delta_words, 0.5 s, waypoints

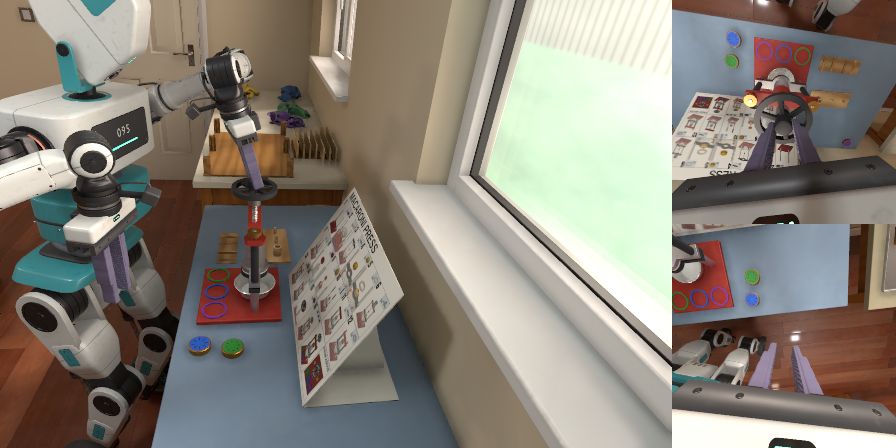R -352 519 615, 0 100 0, -10 0 -100, 29. L -156 431 946, 24 97 11, -41 0 91, 30. Base. Camera 786, 4 49 87, 100 -9 0

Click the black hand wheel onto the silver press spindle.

R right 0 L down 15 near 1 tipaway 0 close 30 B500500500
